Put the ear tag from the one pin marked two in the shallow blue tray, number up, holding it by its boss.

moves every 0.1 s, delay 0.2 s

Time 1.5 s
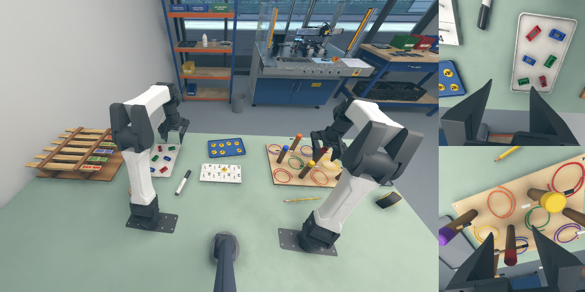C548 R616631351498600497401498513075 L442630379500600498401500512075

hold
L503500499500501500500
L507500497500502500495
L511500494501504499500
L517500492501507499495
L523499490502510499500
L528500489503512498494
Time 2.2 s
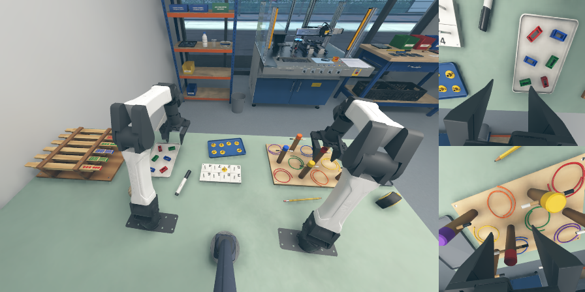C548 R616631351498600497401498513075 L445631378500600498401501515070

L530501487503513498500
L532501486503515498493
L534501486503516497500
L535500486503517497493
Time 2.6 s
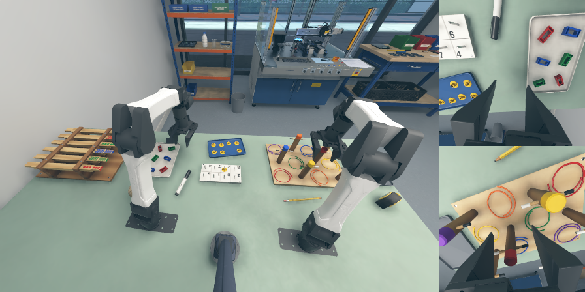C548 R616631351498600497401498513075 L455631373502600501405502530059

L536500486503518497500
L536500486504518497494
L535501485504517497500
L535501485503516498495
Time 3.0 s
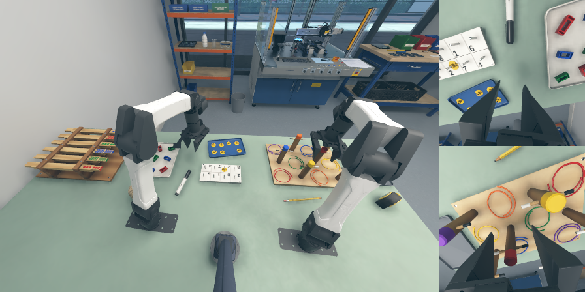C548 R616631351498600497401498513075 L469631368506600503414504551045

L535501486503516498500
L534500487502514498497
L534501487502512498500
L535503487502510498500
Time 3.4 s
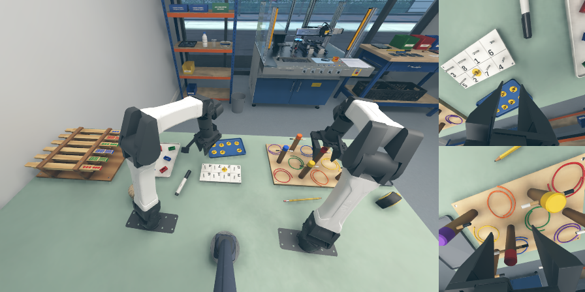C548 R616631351498600497401498513075 L483632362511599506428503569034

L535505486501507499500
L534506487501505500500
L530508489
L526510490500501500500
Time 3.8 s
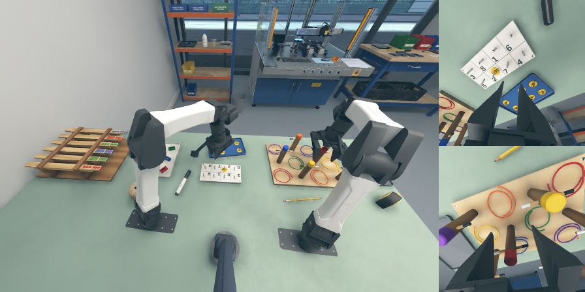C548 R616631351498600497401498513075 L496633357514599507438503578031

L520513493
L514515496
L508515498
L503513498
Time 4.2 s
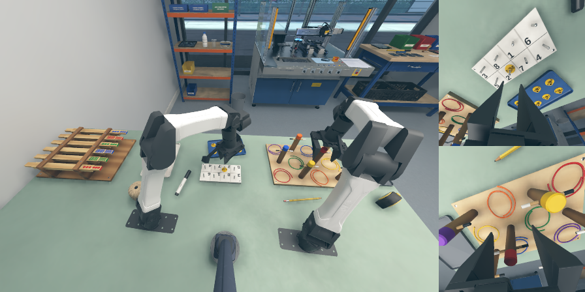C548 R616631351498600497401498513075 L506637353514599506440503580031

L500510499
hold
hold
L500503499
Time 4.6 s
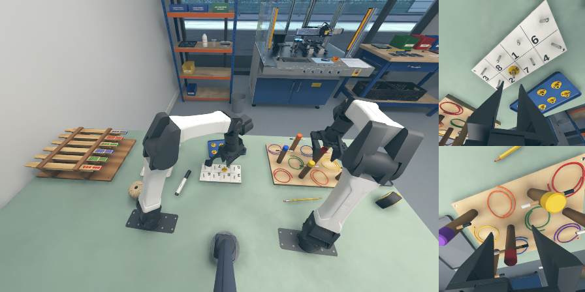C548 R616631351498600497401498513075 L508641352514599507440503580031

L500508500
L499514501499500501500
L498518501498500501500
L498519501498500501500
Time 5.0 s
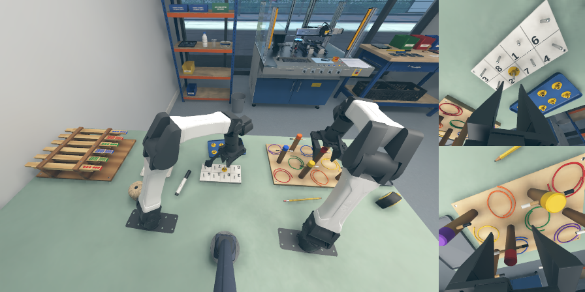C548 R616631351498600497401498513075 L508642352514599507440503580031

L498517502
L498515501
L498512501
L498509500
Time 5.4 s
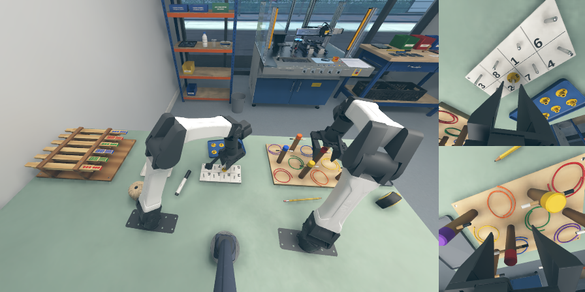C548 R616631351498600497401498513075 L507648353513599505439504579031

L499506500
hold
hold
hold
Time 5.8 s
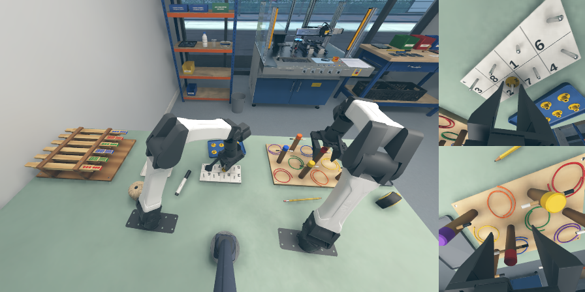C548 R616631351498600497401498513075 L507651353513599505439504579031

L499503500499500500469
hold
hold
hold
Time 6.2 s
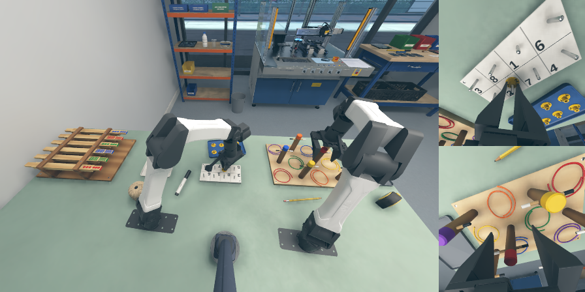C548 R616631351498600497401498513075 L507651353514599505439505579011

L500499501
L500494501
L501486501
L500479501
L499476502
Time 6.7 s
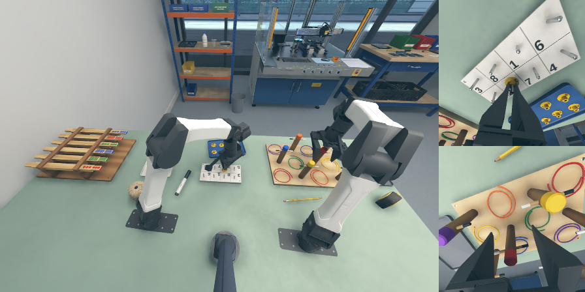C548 R616631351498600497401498513075 L507650353513599504439505579011

L500477501
L501483500
L501490500
hold
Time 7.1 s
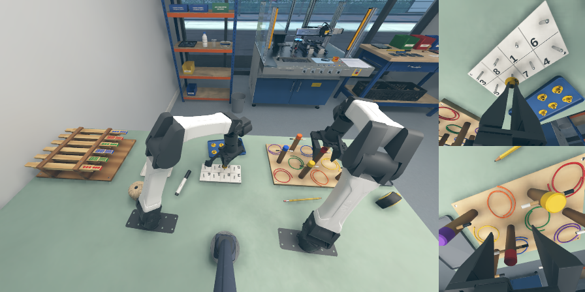C548 R616631351498600497401498513075 L507643353513599504439505579011

hold
L503496509501499499500
L505496518501498499500
L508498530500496500500
